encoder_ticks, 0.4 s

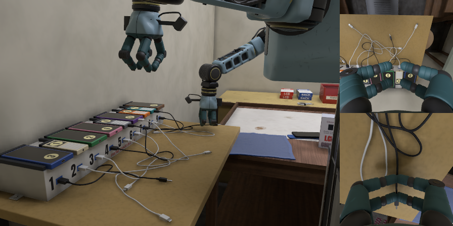R joints 42 77 -76 121 62 -66 116, 350 -305 861, 4 2 -100, 38 -93 0, 0, tips 19 -4 110, 19 6 110, -19 6 106, -19 -5 106. L joints 96 62 -80 130 98 -98 -21, 372 195 1128, 7 0 -100, -1 100 0, 13, tips 19 14 109, 19 -15 109, -19 -15 109, -19 15 109. Torso joints 780. Base. Camera 79 779 1199, 36 -90 -24, -93 -37 -1
2531,2924,1181,3422,2754,1301,3370,0,19,-4,110,19,6,110,-19,6,106,-19,-5,106,3142,2754,1138,3527,3166,929,1813,13,19,14,109,19,-15,109,-19,-15,109,-19,15,109,780,0,0,2048

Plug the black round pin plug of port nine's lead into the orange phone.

2540,2933,1191,3437,2769,1285,3368,0,19,4,104,19,-6,101,-19,1,103,-19,0,103,3142,2753,1137,3527,3166,929,1813,13,19,14,109,19,-15,109,-19,-14,109,-19,15,109,781,0,0,2048
